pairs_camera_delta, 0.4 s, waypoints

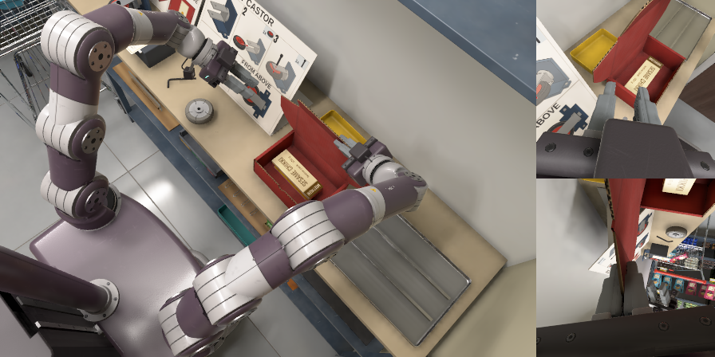R 177 -84 928, -41 -49 77, -71 70 7, 6. L -46 -227 974, 75 49 45, -33 86 -39, 26. Base. Camera 1073, 5 -40 -92

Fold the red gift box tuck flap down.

R: position x=-18 y=+19 z=+3 rotation rx=+17.1 ry=+18.0 rz=-6.8 grip=-6 | L: position x=+0 y=-1 z=+0 rotation rx=+0.0 ry=+0.0 rz=+0.0 | base forward=+0 left=+0 turn_left=+0.0
